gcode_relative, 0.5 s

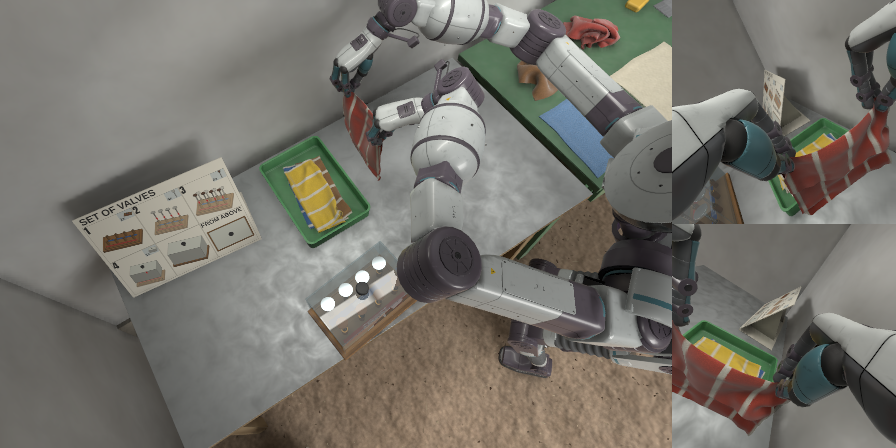R 911 -151 287, 12 17 -98, 59 78 21, 0, tips 19 48 154, 30 63 155, 6 63 155. L 767 -38 288, 32 1 -95, -74 -62 -25, 0, tips 22 -48 154, 31 -64 155, 6 -63 154. Base. Camera 519 630 1268, 23 -36 -91, -91 -42 -6

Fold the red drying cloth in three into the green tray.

T1 G91 G1 X16.7 Y26.6 Z5.6 A0.1 B-0.3 C0.8 S0.0
T2 G91 G1 X14.0 Y24.1 Z5.4 A0.7 B-0.5 C1.6 S0.0
